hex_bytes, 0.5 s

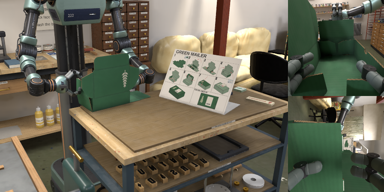R -323 483 1568, 81 8 58, 7 -100 5, 44, tips 0 -30 129, 12 31 130, -12 30 130. L -157 544 1677, -80 11 -59, -58 11 81, 75, tips 0 45 146, 12 -47 147, -12 -47 147. Base. Camera 636, 0 33 94, 100 0 0

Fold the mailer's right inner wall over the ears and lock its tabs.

7E95948418DF7EE7D2A4E8007F17FE8008008008008008007FE7FD7FA8008008005F8800800800800800800800800800800800800
